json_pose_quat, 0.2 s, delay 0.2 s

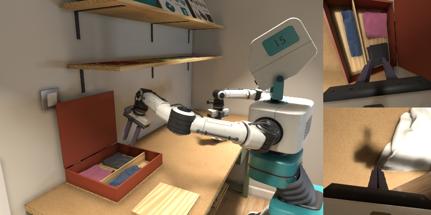R 440 -213 62, 0 0 -100, -46 -89 0, 2. L 634 363 155, 40 6 -91, 90 15 41, 38. Base. Camera -179 1092 596, 62 -75 -25, -77 -63 -1
{"right": {"position": [0.440, -0.213, 0.062], "rotation": [0.001, 0.971, -0.239, 0.002], "gripper": 0.002}, "left": {"position": [0.634, 0.363, 0.155], "rotation": [0.138, 0.632, 0.746, 0.157], "gripper": 0.038}, "base": [0.000, 0.000, 0.000]}

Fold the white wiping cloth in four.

{"right": {"position": [0.449, -0.175, 0.059], "rotation": [-0.002, 0.978, -0.207, 0.001], "gripper": 0.003}, "left": {"position": [0.611, 0.367, 0.161], "rotation": [0.126, 0.634, 0.749, 0.144]}}
